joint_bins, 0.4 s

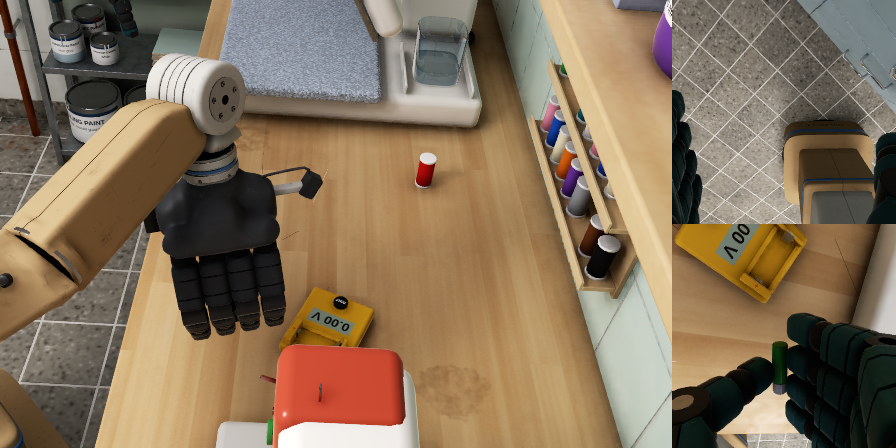R joints 0 52 110 -141 108 -45, 361 -525 100, -5 -26 -97, -53 -81 24, 9, tips 0 -22 180, 43 13 183, 14 13 183, -14 13 183, -43 13 183. L joints 49 12 49 13 -96 96, 654 241 60, 0 0 -100, 0 -100 0, 156, tips 0 97 180, 43 -93 183, 14 -93 183, -14 -93 183, -43 -93 183. Torso joints 685. Camera 26 -959 782, 54 47 -70, 71 -70 8

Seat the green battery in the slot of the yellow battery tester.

145 128 102 128 136 170 0 128 128 128 128 128 128 128 128 128 128 128 128 128 128 128 128 128 128 128 128 128 255 128 128 128 128 128 128 128 128 128 128 128 128 128 128 128 128
